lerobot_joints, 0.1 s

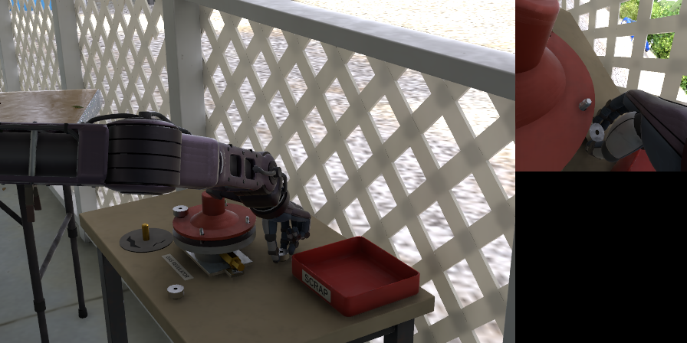R joints 96 62 -121 81 86 -29 16, 570 -352 17, 0 -1 -100, 99 16 0, 22, tips 13 22 105, 20 57 106, 5 57 105, -8 33 55, -18 32 50. Torso joints 627. Base. Camera -300 -1114 613, 68 64 -36, 67 -74 -3
{"j1.pos": 96.2, "j2.pos": 61.5, "j3.pos": -120.9, "j4.pos": 81.4, "j5.pos": 86.4, "j6.pos": -29.1, "j7.pos": 15.7, "grip.pos": 28, "thumb_x.pos": 12.6, "thumb_y.pos": 21.9, "thumb_z.pos": 104.7, "index_x.pos": 20.1, "index_y.pos": 56.8, "index_z.pos": 105.5, "middle_x.pos": 5.3, "middle_y.pos": 57.1, "middle_z.pos": 105.3, "ring_x.pos": -8.1, "ring_y.pos": 33.4, "ring_z.pos": 55.5, "little_x.pos": -18.0, "little_y.pos": 32.4, "little_z.pos": 49.8, "t1.pos": 626.6, "forward.pos": 0.0, "left.pos": 0.0, "turn_left.pos": 0.0}

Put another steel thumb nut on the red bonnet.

{"j1.pos": 96.2, "j2.pos": 61.5, "j3.pos": -120.9, "j4.pos": 81.4, "j5.pos": 86.4, "j6.pos": -29.1, "j7.pos": 15.6, "grip.pos": 6, "thumb_x.pos": 12.5, "thumb_y.pos": 25.9, "thumb_z.pos": 104.7, "index_x.pos": 20.1, "index_y.pos": 50.8, "index_z.pos": 105.5, "middle_x.pos": 5.3, "middle_y.pos": 52.1, "middle_z.pos": 105.3, "ring_x.pos": -8.2, "ring_y.pos": 33.5, "ring_z.pos": 55.6, "little_x.pos": -17.8, "little_y.pos": 32.5, "little_z.pos": 49.8, "t1.pos": 626.6, "forward.pos": 0.1, "left.pos": 0.0, "turn_left.pos": 0.0}
